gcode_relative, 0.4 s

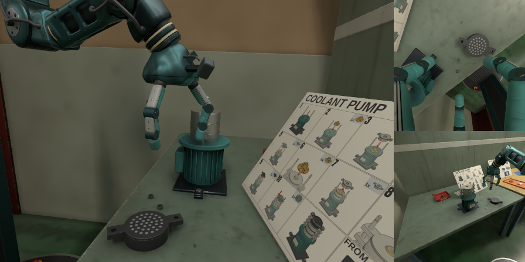R 527 -173 182, 0 1 -100, -98 -19 0, 94, tips 0 -56 153, 47 27 153, -47 27 153. Base. Camera 580 -582 287, -1 97 -23, 100 2 5

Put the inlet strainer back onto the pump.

G91 G1 X-25.1 Y-40.5 Z-82.7 A-0.1 B0.3 C-13.1 S89.1
M100 (thumb) 0.0 5.0 -0.4
M100 (index) 0.7 0.9 0.0
M100 (middle) -0.7 0.9 0.0
